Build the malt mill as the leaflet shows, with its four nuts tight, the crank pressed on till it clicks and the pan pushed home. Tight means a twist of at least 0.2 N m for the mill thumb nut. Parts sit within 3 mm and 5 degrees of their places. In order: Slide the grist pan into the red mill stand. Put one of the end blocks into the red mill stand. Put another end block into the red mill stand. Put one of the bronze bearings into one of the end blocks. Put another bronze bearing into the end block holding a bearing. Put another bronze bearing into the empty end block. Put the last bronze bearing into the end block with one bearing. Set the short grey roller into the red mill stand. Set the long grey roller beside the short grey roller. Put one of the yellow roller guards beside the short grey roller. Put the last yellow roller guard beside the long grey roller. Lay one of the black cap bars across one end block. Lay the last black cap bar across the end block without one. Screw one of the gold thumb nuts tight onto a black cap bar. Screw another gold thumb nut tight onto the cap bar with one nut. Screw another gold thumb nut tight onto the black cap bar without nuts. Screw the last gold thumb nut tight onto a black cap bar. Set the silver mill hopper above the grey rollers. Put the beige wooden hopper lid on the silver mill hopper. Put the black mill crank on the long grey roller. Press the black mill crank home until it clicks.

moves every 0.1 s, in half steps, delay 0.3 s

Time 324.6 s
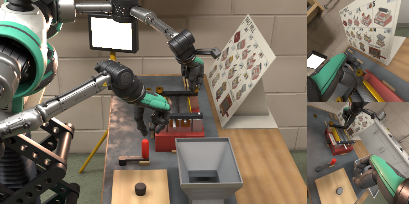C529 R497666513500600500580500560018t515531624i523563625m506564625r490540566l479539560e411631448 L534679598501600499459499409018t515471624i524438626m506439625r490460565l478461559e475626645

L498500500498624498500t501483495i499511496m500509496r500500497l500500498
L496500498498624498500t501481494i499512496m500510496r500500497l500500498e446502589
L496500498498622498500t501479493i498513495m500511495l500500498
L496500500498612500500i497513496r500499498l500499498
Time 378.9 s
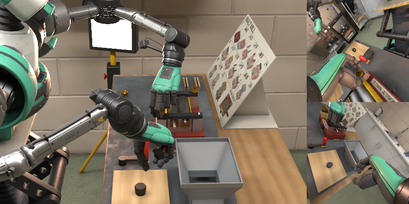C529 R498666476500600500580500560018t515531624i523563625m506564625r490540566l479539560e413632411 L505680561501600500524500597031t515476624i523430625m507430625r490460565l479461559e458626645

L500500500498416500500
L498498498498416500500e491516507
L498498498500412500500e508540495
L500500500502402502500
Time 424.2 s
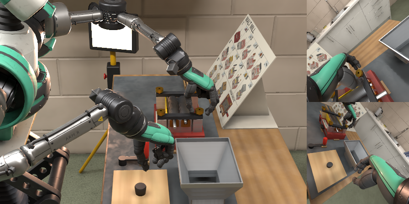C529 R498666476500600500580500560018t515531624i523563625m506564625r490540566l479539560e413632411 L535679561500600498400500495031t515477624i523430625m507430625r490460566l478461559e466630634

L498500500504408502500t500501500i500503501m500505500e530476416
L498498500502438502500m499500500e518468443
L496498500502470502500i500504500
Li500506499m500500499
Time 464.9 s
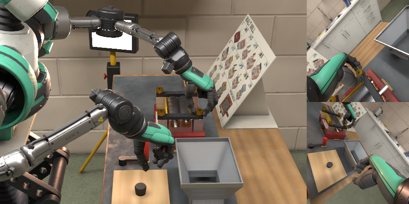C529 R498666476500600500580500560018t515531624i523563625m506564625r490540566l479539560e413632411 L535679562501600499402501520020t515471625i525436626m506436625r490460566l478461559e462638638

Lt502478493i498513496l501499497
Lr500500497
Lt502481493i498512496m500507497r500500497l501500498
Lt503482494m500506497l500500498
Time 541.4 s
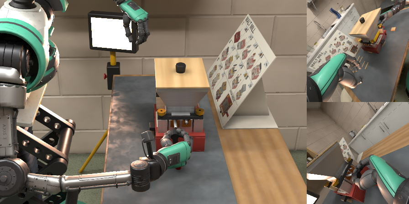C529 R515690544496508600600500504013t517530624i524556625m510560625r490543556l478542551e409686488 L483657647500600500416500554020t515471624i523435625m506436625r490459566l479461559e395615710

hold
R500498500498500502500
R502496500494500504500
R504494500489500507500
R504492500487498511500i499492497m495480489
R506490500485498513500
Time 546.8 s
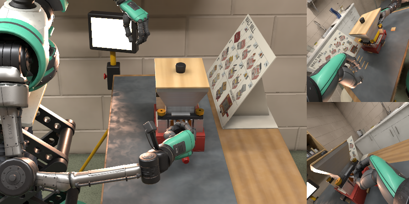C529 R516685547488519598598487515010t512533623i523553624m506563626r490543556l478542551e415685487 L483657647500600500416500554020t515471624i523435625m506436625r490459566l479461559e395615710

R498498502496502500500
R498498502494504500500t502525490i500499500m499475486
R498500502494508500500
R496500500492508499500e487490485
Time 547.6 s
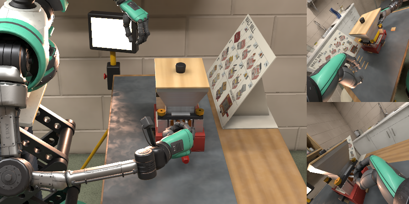C529 R516686547493524597599487511010t513533623i523553624m507563626r490543556l478542551e413684485 L483657647500600500416500554020t515471624i523435625m506436625r490459566l479461559e395615710

R496498502492508499500t499524490i500498499
R498500500494506500500m501476486
hold
R500498500498502500500
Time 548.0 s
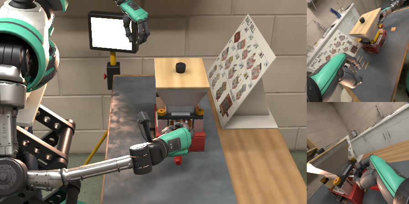C529 R515686548498529596599488505009t515534623i523554624m504563625r490543556l478542551e410682483 L483657647500600500416500554020t515471624i523435625m506436625r490459566l479461559e395615710

Ri500500501
hold
hold
hold
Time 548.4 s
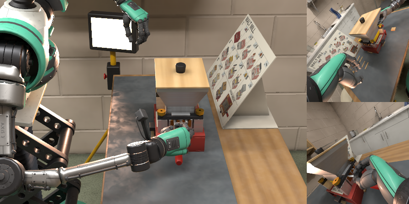C529 R515686548501532595599488503009t515534623i524553624m505563625r490543556l478542551e409681481 L483657647500600500416500554020t515471624i523435625m506436625r490459566l479461559e395615710

R500500500502496500500
R498502502504492500500
R498500502502492500500
R500500502
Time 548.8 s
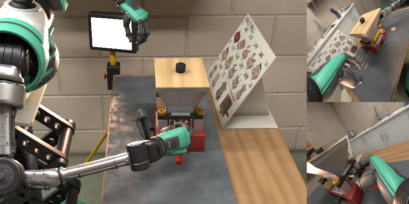C529 R515686548501532595599488503009t515534623i524553625m505563625r490543556l478542551e409681481 L483657647500600500416500554020t515471624i523435625m506436625r490459566l479461559e395615710

R500500504
R500500506
hold
R500496502t498524490i499499499
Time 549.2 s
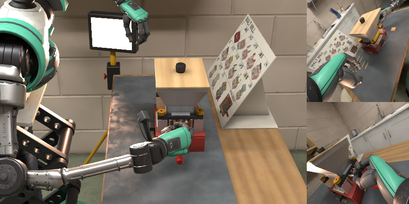C529 R515686548497530595599488507009t515534623i524553625m505563625r490543556l478542551e411682482 L483657647500600500416500554020t515471624i523435625m506436625r490459566l479461559e395615710

R498498502
hold
R498500504
R500500504
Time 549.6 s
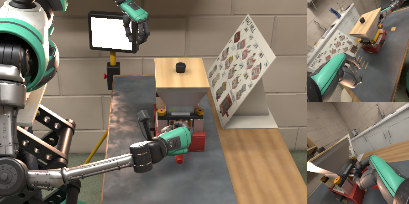C529 R515686549497530595599488507009t515534623i524553624m505563625r490543556l478542551e411682482 L483657647500600500416500554020t515471624i523435625m506436625r490459566l479461559e395615710

R500500504
R500498504
R500498504
R500498504
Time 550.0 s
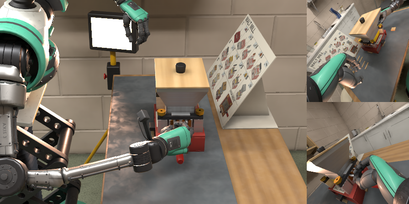C529 R515686549497530595599488507009t514534623i523553624m505563625r490543556l478542551e411682482 L483657647500600500416500554020t515471624i523435625m506436625r490459566l479461559e395615710

R500498504
R500498506
hold
hold
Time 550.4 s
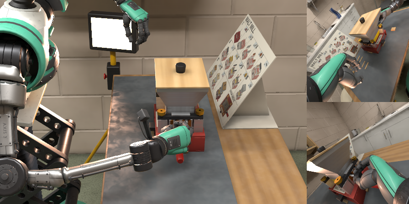C529 R515686550497530595599488507010t514533623i523553624m505563625r490543556l478542551e411682482 L483657647500600500416500554020t515471624i523435625m506436625r490459566l479461559e395615710

hold
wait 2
Rt499513496m500487494
Rt500501500m500499500
Rt500499500i500501500m500501500
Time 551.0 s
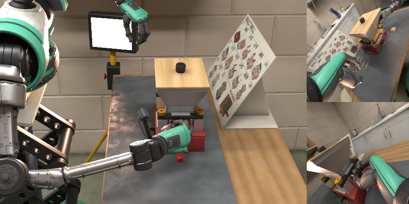C529 R515686551497530595599488507010t514533623i523553624m505563625r490543556l478542551e411682483 L483657647500600500416500554020t515471624i523435625m506436625r490459566l479461559e395615710

Rt500499500i500502500m500501500
Rt500499499i500503500m500501499
Rt500498499i500504500m500502499
Rt501492500i501513501m500508499r500498503l500499503
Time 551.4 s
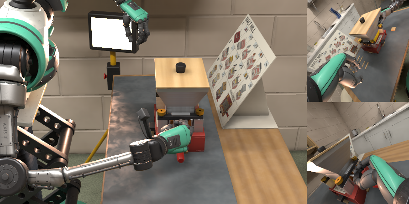C529 R515686551497530595599488507013t514531624i523553624m505565626r490543556l478542551e411682483 L483657647500600500416500554020t515471624i523435625m506436625r490459566l479461559e395615710

Ri501513501m501508500r500499503
Rt501495501i500511501m501504500r500498506l501498506
Rm501499501r500500504
R498500500502500500500m500498500r500500502l500500503
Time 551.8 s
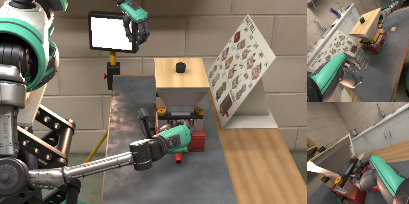C529 R515686551497530595599488507025t514526623i524563625m505570625r490542558l478541552e411682483 L483657647500600500416500554020t515471624i523435625m506436625r490459566l479461559e395615710

R498502498504500502500r500500502l500500502
R500504498508500505500r500500502
R500504496511500509500
R500506496515502511500r500500502l501500501
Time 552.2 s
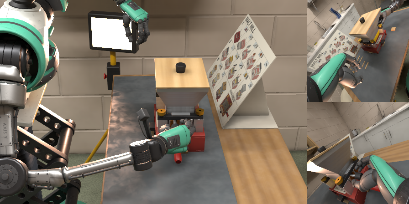C529 R515686551497530595599488507033t514523624i523570625m506571625r490541562l478540557e411682483 L483657647500600500416500554020t515471624i523435625m506436625r490459566l479461559e395615710

R500508494517502511500
R500508496517500511500r500499501
R500506496517500511500r500499501
R500506496515500509500
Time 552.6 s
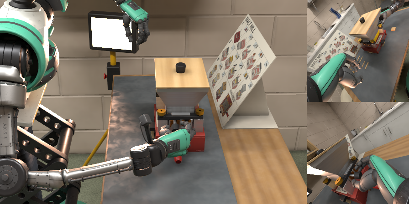C529 R515687550496521598600493506033t515523624i523570625m506571625r490541565l479539559e411683484 L483657647500600500416500554020t515471624i523435625m506436625r490459566l479461559e395615710

R500504498510500507500
R500502500506500504500
hold
hold
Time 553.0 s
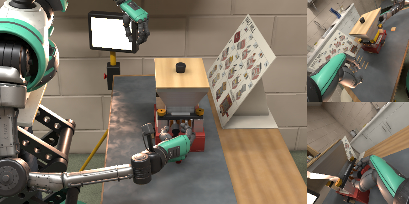C529 R515688549495509599600499505033t515523624i523570625m506571625r490540566l479539559e410686488 L483657647500600500416500554020t515471624i523435625m506436625r490459566l479461559e395615710

hold
R500502498
R500506498
hold
hold
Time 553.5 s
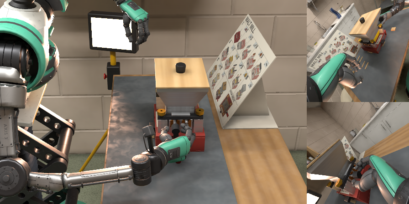C529 R515688549495507600600500505033t515523624i523570625m506571625r490540566l479539559e410686488 L483657647500600500416500554020t515471624i523435625m506436625r490459566l479461559e395615710

hold
Rt500504500i500496500m500495500
hold
Rt500504500i500496500m500495500
Rt500504500i500496500m500495500
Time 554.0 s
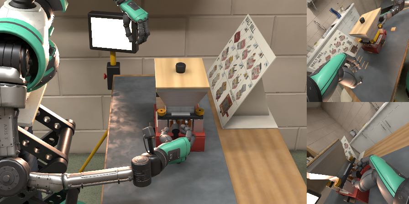C529 R515689549495508600600500505032t515523624i523570625m506571625r490540566l479539559e410686489 L483657647500600500416500554020t515471624i523435625m506436625r490459566l479461559e395615710

Ri500496500m500495500
Rt500503500i500495500m500498500
Rt500499500i500495500m500501500
R500500500t501504499i500498499m500497499
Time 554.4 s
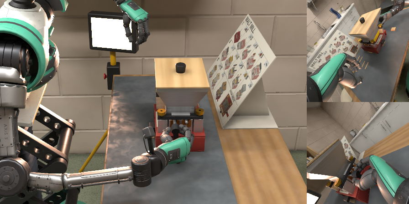C529 R515689549495508600600500505021t515529624i523565625m506564625r490540566l479539559e410686489 L483657647500600500416500554020t515471624i523435625m506436625r490459566l479461559e395615710

Rt502515496i499494498m500491497r500500498l500500498
Rt502518494i499493497m500491496r500500497
Rt502519494i498492497m500491496r500500497l501500497
Rt502520493i498491497m499490496r500500497
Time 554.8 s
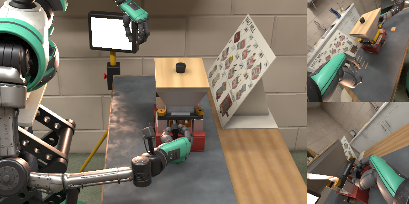C529 R515689549495508600600500505018t515529624i524562625m506563625r490540566l479539559e410686489 L483657647500600500416500554020t515471624i523435625m506436625r490459566l479461559e395615710

R500498500r500500497l501500498
Rr500500497l500500498
R500496500t501519494r500500497l500500498
R500496502
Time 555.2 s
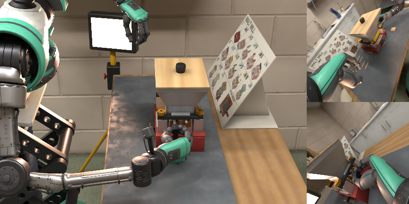C529 R515689549495508600600500505016t515531624i523562625m506562625r490540562l479539556e410686489 L483657647500600500416500554020t515471624i523435625m506436625r490459566l479461559e395615710

R500494502r500501497l500501498
hold
Rt502520493i499490497m500489495l500501498
Rt503523491i499489496m500487494r499501499
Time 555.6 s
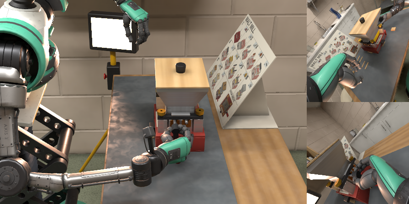C529 R515689549495508600600501505015t515531624i523562625m505562625r490540559l479540554e410686489 L483657647500600500416500554020t515471624i523435625m506436625r490459566l479461559e395615710

Rt504526489i498488495m500486493l500501499
Rt504527489i498487495m500485493r500502499
hold
hold
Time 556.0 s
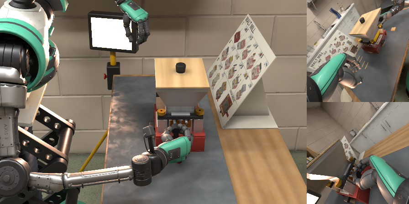C529 R515689549495508600600501505015t514532624i524561625m505562625r490541557l479541552e410686488 L483657647500600500416500554020t515471624i523435625m506436625r490459566l479461559e395615710

hold
R500496500498500500500
R500496500496502502500
R498496500494502504500
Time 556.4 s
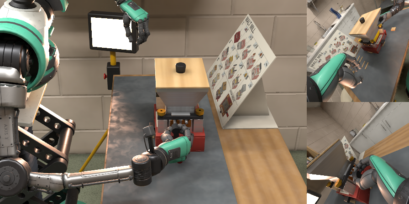C529 R515689549495508600600501505014t514532624i524560625m505562625r490543556l478542551e410686488 L483657647500600500416500554020t515471624i523435625m506436625r490459566l479461559e395615710

R498496500492502505500e502482474
R500496500490502505500
R500494500490502505500
R500496500490502505500
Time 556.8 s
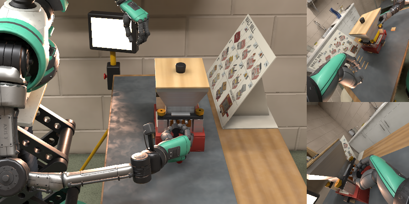C529 R515688549495511599600503504014t514532624i524560625m505562625r490543556l478542551e410685487 L483657647500600500416500554020t515471624i523435625m506436625r490459566l479461559e395615710

R500496500487502507500
R500496500487502507500
R500496500490502505500
R500496500492502503500
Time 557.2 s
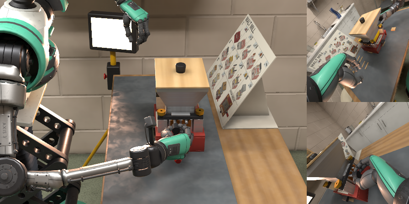C529 R515688549496518598600507503014t514532624i524560625m505562625r490543556l478542551e411681481 L483657647500600500416500554020t515471624i523435625m506436625r490459566l479461559e395615710

R500496500494502504500
hold
hold
hold
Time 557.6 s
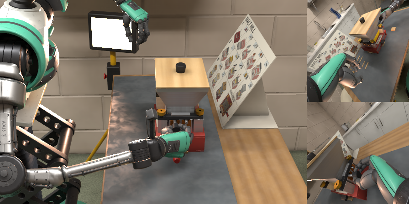C529 R515688550497525597599511500014t514532624i524560625m505562625r490543556l478542551e412677477 L483657647500600500416500554020t515471624i523435625m506436625r490459566l479461559e395615710

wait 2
R500498504498500500500
R500498506496500500500t505527489
R499500508496498500500
R499500510496498500500
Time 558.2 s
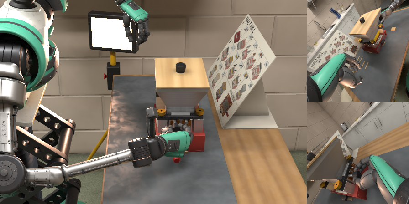C529 R515688550497525597599512500014t514532624i524560625m505562625r490543556l478542551e412676476 L483657647500600500416500554020t515471624i523435625m506436625r490459566l479461559e395615710

R499500512t504524491i498489496m500486494
R497498512t503520493i498491497m500489495
R497498512t503518493i498492497
R497500514t503522492i498490497m500488495
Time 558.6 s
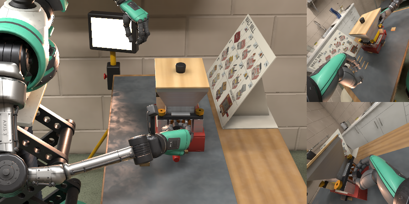C529 R516688551496528596599512501014t515532624i524560625m505562625r490543556l478542551e413675475 L483657647500600500416500554020t515471624i523435625m506436625r490459566l479461559e395615710

R497500514t504525491i498489496m500486494
R497500514t504528489i498488496
hold
R497500514
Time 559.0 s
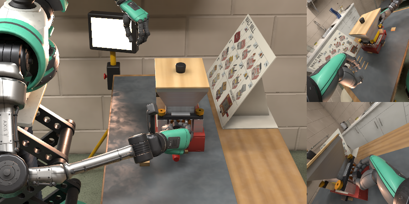C529 R516688552496528596599512500015t515532623i523560625m506562625r490543556l478542551e414675475 L483657647500600500416500554020t515471624i523435625m506436625r490459566l479461559e396615710

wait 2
R497500510
R498500506
R498500500
R498500494500500500500
R499498492m499485493
R501498490t503524491i498489496m499486494
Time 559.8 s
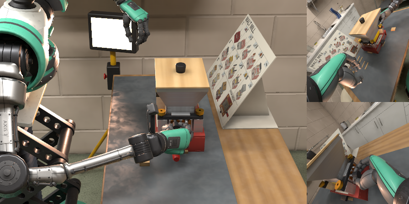C529 R516688552496528596599512500014t515532624i523560625m506562625r490543556l478542551e414675475 L483657647500600500416500554020t515471624i523435625m506436625r490459566l479461559e395615710

R501498490t503525489i498488495m500486493
Rt503527489i498487495m500485493
hold
Rt502527489
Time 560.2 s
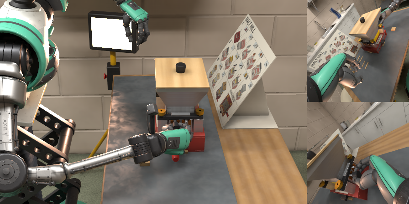C529 R515688551496528596599512500014t516532624i523561625m505562625r490543556l478542551e413675475 L483657647500600500416500554020t515471624i523435625m506436625r490459566l479461559e395615711

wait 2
R500500498
R500500502t501521493i499490497m500489495
Rt500507498i500497499m500496499
Rt500499500i500501500m500501500
Ri499502500m500501500
Rt500499500i499502500m500502500
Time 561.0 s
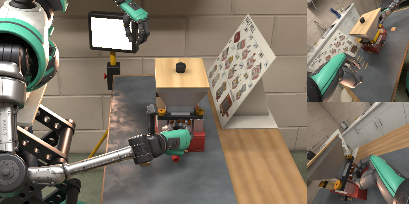C529 R516688551496528596599512500014t515532624i523561625m505562625r490543556l478542551e413675475 L483657647500600500416500554020t515471624i523435625m506436625r490459566l479461559e395615710

Rt500498500i500502500m500502500
Rt500494500i500506500m500506500r500499501l500499501
Rt500491500i501509500m501508500r500497503l500499504
Rm501507500r500498506l500499503
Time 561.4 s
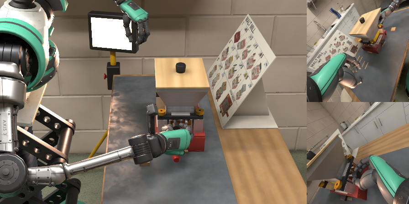C529 R516688551496528596599512500020t515529624i523563625m505564625r490543556l478542551e413675475 L483657647500600500416500554020t515471624i523435625m506436625r490459566l479461559e395615710

Rr500499504l501499506
Rr500500503
Rr500500502l501499504
Rr500500502l500500502
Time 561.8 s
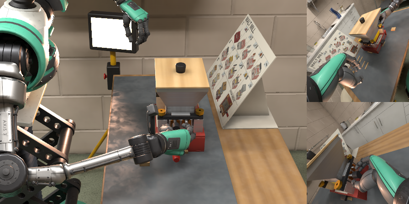C529 R516688551496528596599512500036t515521624i524572625m506573625r490540560l478540554e413675475 L483657647500600500416500554020t515471624i523435625m506436625r490459566l479461559e395615710

Rr500500502l500500501
Rr500500502
Ri500501501r500500502
hold
R500500498
R501500492
R501500482
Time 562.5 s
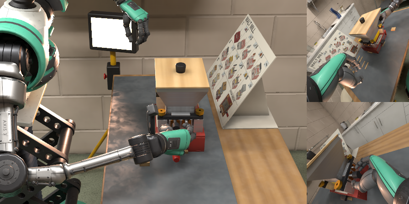C529 R516688551496528596599512500038t515520624i524573626m506573625r491540565l479539559e413675475 L483657647500600500416500554020t515471624i523435625m506436625r490459566l479461559e395615710

R500498464
R502494446
R499482432
R495468422
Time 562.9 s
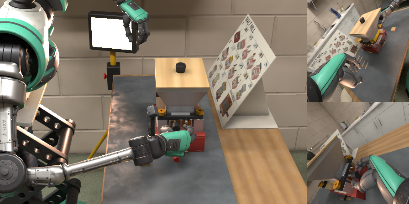C529 R516688548496528596599512500038t515520624i524574626m506573625r491540566l479539559e413675475 L483657647500600500416500554020t515471624i523435625m506436625r490459566l479461559e395615710

R494458417e482470473
R491456419
R492464437
R495476460
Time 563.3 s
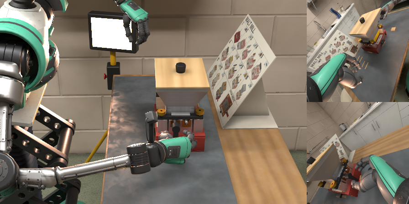C529 R515684534497528596599512500038t515520624i524574626m506573625r491540566l479539559e410672472 L483657647500600500416500554020t515471624i523435625m506436625r490459566l479461559e395615710

R499488482
hold
R500498500
hold
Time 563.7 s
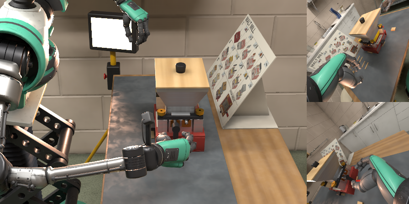C529 R513678522496529596599512500038t515520624i524574626m506573625r491540566l479539559e407668468 L483657647500600500416500554020t515471624i523435625m506436625r490459566l479461559e395615710

hold
hold
hold
hold
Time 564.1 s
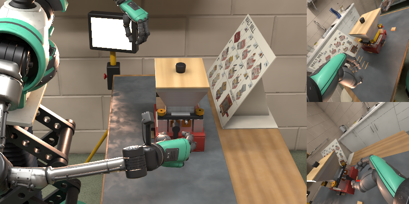C529 R513677522496528596599512500038t515520624i524574626m506573625r491540566l479539559e407668468 L483657647500600500416500554020t515471624i523435625m506436625r490459566l479461559e395615710

hold
hold
hold
hold
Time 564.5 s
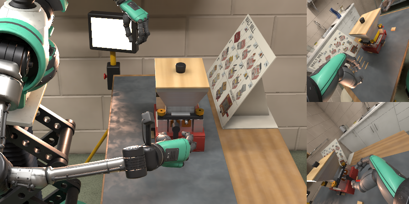C529 R513677522496528596599512500038t515520624i524574626m506573625r491540566l479539559e407668468 L483657647500600500416500554020t515471624i523435625m506436625r490459566l479461559e395615710

done
